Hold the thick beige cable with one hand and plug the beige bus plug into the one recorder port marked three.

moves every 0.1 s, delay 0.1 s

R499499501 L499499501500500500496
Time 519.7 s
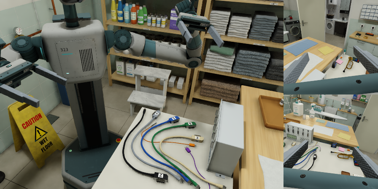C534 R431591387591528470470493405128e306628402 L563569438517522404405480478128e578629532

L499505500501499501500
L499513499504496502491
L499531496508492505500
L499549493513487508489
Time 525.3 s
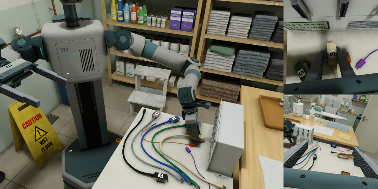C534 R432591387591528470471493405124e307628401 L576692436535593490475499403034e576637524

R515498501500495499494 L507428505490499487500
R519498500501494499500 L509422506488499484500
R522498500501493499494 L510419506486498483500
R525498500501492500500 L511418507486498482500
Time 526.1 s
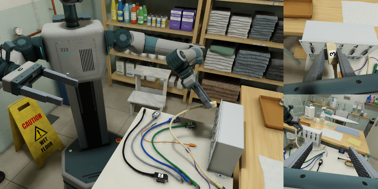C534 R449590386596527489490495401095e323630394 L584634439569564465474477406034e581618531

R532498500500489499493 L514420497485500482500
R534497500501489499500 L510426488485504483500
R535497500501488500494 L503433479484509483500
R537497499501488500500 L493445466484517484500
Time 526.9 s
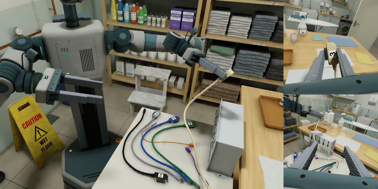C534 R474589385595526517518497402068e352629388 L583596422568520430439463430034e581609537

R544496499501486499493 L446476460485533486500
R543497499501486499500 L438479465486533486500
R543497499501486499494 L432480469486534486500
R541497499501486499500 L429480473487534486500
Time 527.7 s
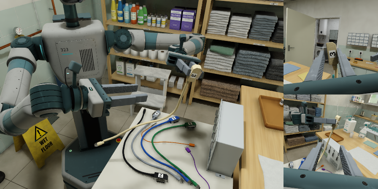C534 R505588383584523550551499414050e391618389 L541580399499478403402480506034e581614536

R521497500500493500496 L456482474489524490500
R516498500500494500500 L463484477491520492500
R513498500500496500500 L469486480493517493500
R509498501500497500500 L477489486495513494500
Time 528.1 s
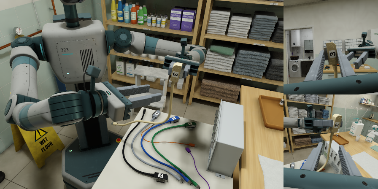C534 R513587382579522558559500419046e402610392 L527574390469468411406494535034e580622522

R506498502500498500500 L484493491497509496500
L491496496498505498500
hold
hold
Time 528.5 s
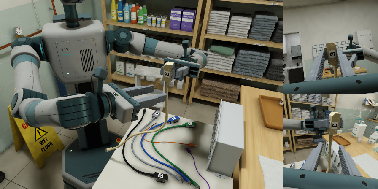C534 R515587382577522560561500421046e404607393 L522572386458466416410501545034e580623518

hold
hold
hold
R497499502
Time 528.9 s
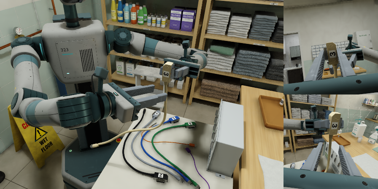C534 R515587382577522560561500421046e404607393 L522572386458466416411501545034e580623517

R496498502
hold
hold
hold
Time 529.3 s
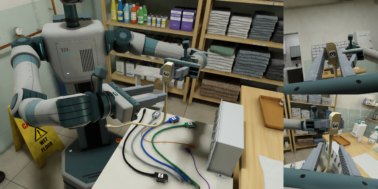C534 R515587382577522559561500421046e404608393 L522572386458466416411501545034e580623518

hold
L499498501500500501500
hold
hold
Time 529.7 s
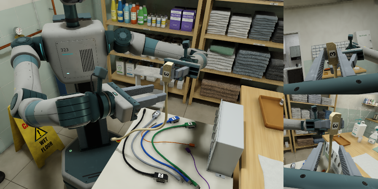C534 R515587382577522560561500421046e404608393 L522572386458466416411500545034e580623518

hold
hold
hold
hold
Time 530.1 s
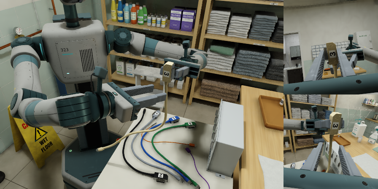C534 R515587382577522560561500421046e404608393 L522572386458466416411500545034e580623518

hold
hold
hold
hold
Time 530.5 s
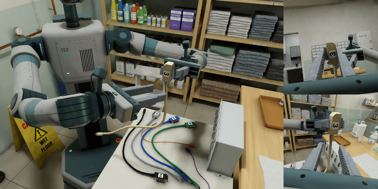C534 R515587382577522560561500421046e404608393 L522572386458466416411500545034e580623518

hold
hold
hold
hold
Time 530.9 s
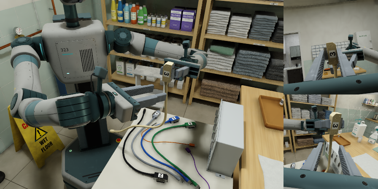C534 R515587382577522560561500421046e404608393 L522572386458466416411500545034e580623518

hold
hold
hold
hold
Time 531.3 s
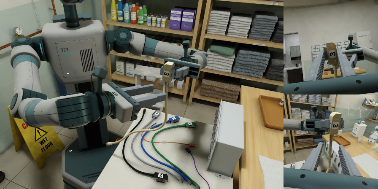C534 R515587382577522560561500421046e404608393 L522572386458466416411500545034e580623518

hold
hold
hold
hold
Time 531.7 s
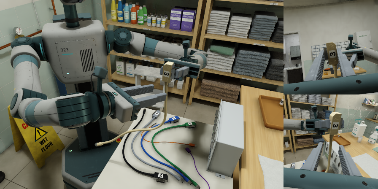C534 R515587382577522560561500421046e404608393 L522572386458466416411500545034e580623518

hold
hold
hold
hold
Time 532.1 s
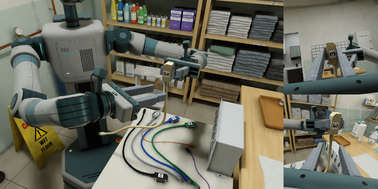C534 R515587382577522560561500421046e404608393 L522572386458466416411500545034e580623518

hold
hold
hold
hold
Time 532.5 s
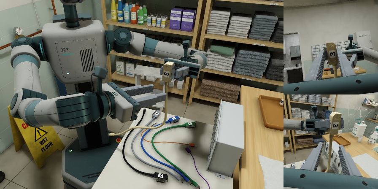C534 R515587382577522560561500421046e404608393 L522572386458466416411500545034e580623518

hold
hold
hold
hold
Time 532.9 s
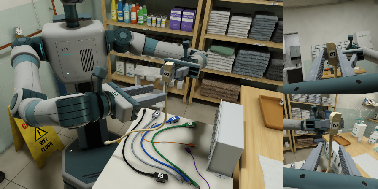C534 R515587382577522560561500421046e404608393 L522572386458466416411500545034e580623518

hold
hold
hold
hold
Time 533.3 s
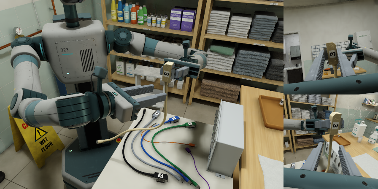C534 R515587382577522560561500421046e404608393 L522572386458466416411500545034e580623518

hold
hold
hold
hold
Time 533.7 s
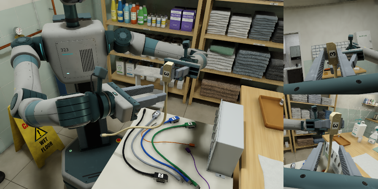C534 R515587382577522560561500421046e404608393 L522572386458466416411500545034e580623518

hold
hold
hold
hold
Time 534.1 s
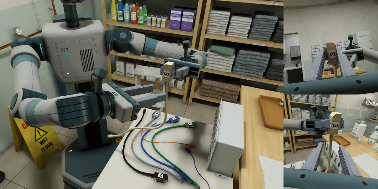C534 R515587382577522560561500421046e404608393 L522572386458466416411500545034e580623518

hold
hold
hold
hold
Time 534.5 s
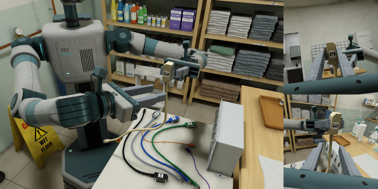C534 R515587382577522560561500421046e404608393 L522572386458466416411500545034e580623518

hold
hold
hold
hold
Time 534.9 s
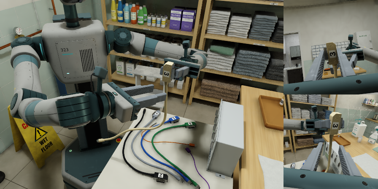C534 R515587382577522560561500421046e404608393 L522572386458466416411500545034e580623518

hold
hold
hold
hold
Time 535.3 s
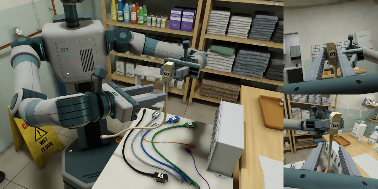C534 R515587382577522560561500421046e404608393 L522572386458466416411500545034e580623518

hold
hold
hold
hold
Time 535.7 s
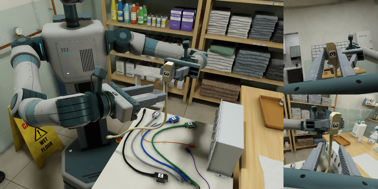C534 R515587382577522560561500421046e404608393 L522572386458466416411500545034e580623518

hold
R501499504500500499497
R504500506
R509502511499501500500
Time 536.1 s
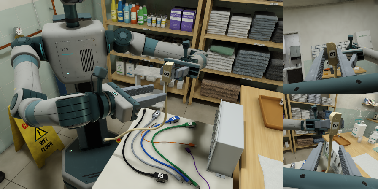C534 R516587383577522560561500421043e404608393 L522572386458466416411500545034e580623518

R514503514499501501494
R517503517499502501500
R517503516
R513503513
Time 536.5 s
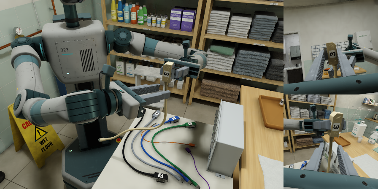C534 R521588387578523558560500420037e407610395 L522572386458466416411500545034e580623518

R509502509500501500500
R504500506
hold
hold
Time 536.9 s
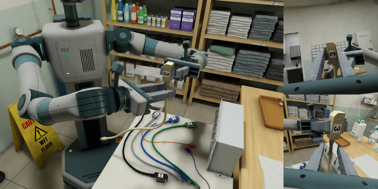C534 R524589390578524557559500419037e408610395 L522572386458466416411500545034e580623517

R498499501500500500463
hold
L498499501
hold
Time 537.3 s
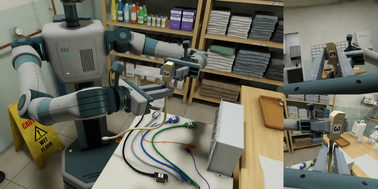C534 R524589390578524557559500419008e408610395 L522572386458466416411500545034e580623517

hold
hold
hold
hold
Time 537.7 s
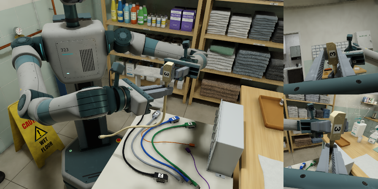C534 R524589390578524557559500419008e408610395 L522572386458466416411500545034e580623517

hold
hold
hold
hold
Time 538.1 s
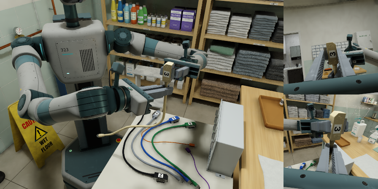C534 R524589390578524557559500419008e408610395 L522572386458465416411500545034e580623517

hold
L498499501500500500536
hold
hold
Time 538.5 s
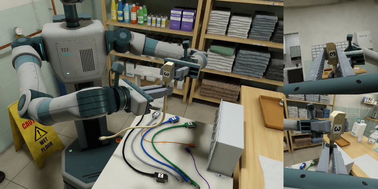C534 R524589390579524557559500419008e408610395 L522572386458465416411500545057e580623517

hold
hold
R501499504500501500500 L501499503502498500500
R505499507500502500500 L506499506504495500500
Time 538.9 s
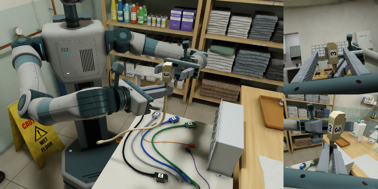C534 R524589390579523557559500419008e408611395 L522572386458466416410500545070e580623518

R513500513500504500500 L513500512509490500500
R521501519500506500500 L522501518513485501500e506456535
R527502523500508500500 L529502524516481501500e504454541
R530502525500510500500 L532505526518479502500
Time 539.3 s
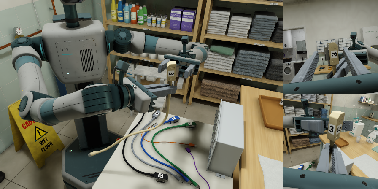C534 R532590395582524552554500416008e410613397 L529572391473477406405494529070e582609529

R531502525500510500500 L533506526519478502500
R531502525500510499500 L532506526520477502500
R532502525500510499500e516507510 L531506526520477501500
R532502525500510499500 L531506526520478501500
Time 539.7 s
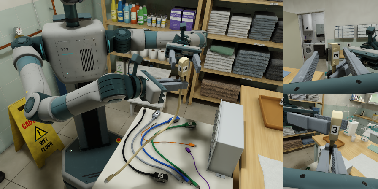C534 R542591403587523543544500410008e413616399 L540574399497496400401488504070e581600537

R531502526500510500500 L531505526519478501500
R531502526499510500500 L532504526519478502500
R531502525499510500500 L531504526519477502500
R531502525499510500500 L531503526520477502500
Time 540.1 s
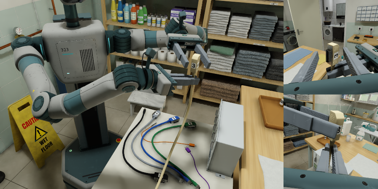C534 R554593411592523532533500406008e418616402 L552576408523520405404489475070e582598533

R530502524500510500500 L530503526519478502500
R529502524500509499500 L529502525518478501500e500485466
R523501520500507499500 L524501521515482501500
R516500516499505499500e513493509 L517499515511486501500
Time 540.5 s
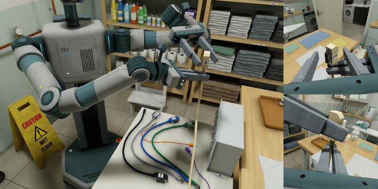C534 R567594420595523521522500402008e425614407 L564578417547542422415497447070e582593522

R507499508 L508499508506492501500
R502499505499502500500
hold
L499498501
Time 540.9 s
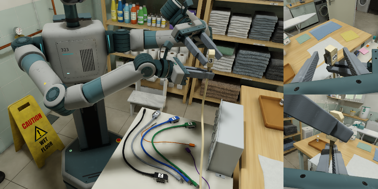C534 R569594422596523518518500402008e426613407 L566579419552546428419500441070e582592518

R498498501500500500500
hold
hold
hold
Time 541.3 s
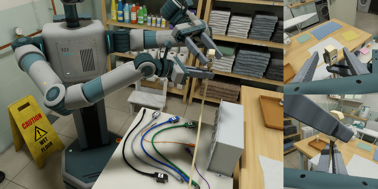C534 R569594422596523518518500402008e426613407 L567578419552546428419500441070e582592518

R498499501
hold
L497498501
hold
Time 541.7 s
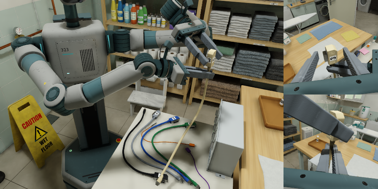C534 R569594422596523518518500402008e426613407 L567578419552546428419500441070e582592518

hold
hold
hold
L498499501
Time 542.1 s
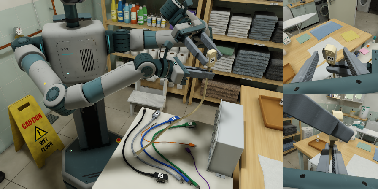C534 R569594422596523518518500402008e426613407 L566578419552546428419500441070e582592518

hold
hold
hold
hold
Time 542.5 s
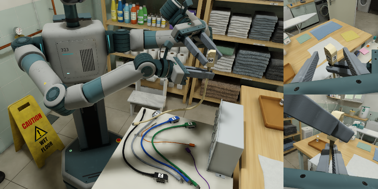C534 R569594422596523518518500402008e426613407 L566578419552546428419500441070e582592518

hold
hold
hold
hold
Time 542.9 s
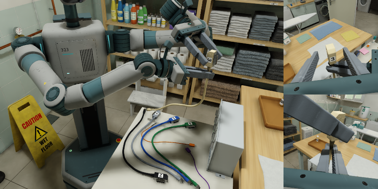C534 R569594422596523518518500402008e426613407 L566578419552546428419500441070e582592518

hold
hold
hold
hold
